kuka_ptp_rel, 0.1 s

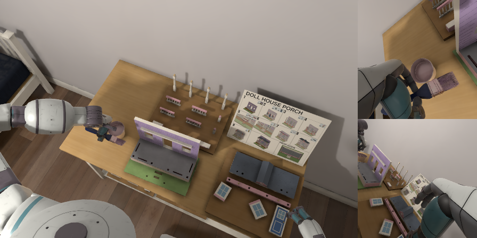R joints -11 36 67 126 91 -96 -32, 315 -571 344, 23 12 -97, 86 44 26, 74, tips 22 11 154, 34 105 155, 9 105 154. L joints 102 66 -121 120 59 -69 69, 495 343 112, -43 11 -90, -90 -16 41, 5, tips 26 -39 133, 27 -72 135, 9 -56 78. Torso joints 554. Base. Camera 79 -208 1441, 42 15 -89, 32 -95 0

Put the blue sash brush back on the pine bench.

R: PTP_REL {A1 -0.11, A2 -0.07, A3 -0.15, A4 -0.04, A5 -0.15, A6 -0.01, A7 -0.07}
R: GRIP(74.4)
L: PTP_REL {A1 -0.46, A2 -0.60, A3 0.64, A4 -3.88, A5 3.22, A6 3.67, A7 -5.73}
L: GRIP(0.0)
SET_torso({t1 1.0})
